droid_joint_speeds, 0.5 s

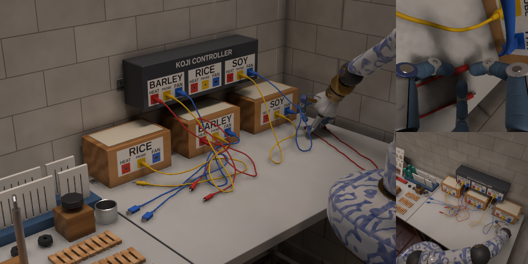R joints 63 66 40 80 -26 20 27, 628 -335 822, 56 4 -83, 48 -83 29, 25, tips 0 -21 132, 18 10 133, -17 10 133. Torso joints 535. Base. Camera -500 1107 1548, 70 -60 -38, -65 -76 -1

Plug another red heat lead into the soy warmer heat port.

[-0.13, -0.04, -0.20, 0.06, 0.06, -0.20, 0.22, 0.87, 0.000, 0.006, -0.002, -0.005, -0.003, -0.003, 0.005, -0.003, -0.002, 0.000, 0.000, 0.000, 0.000]
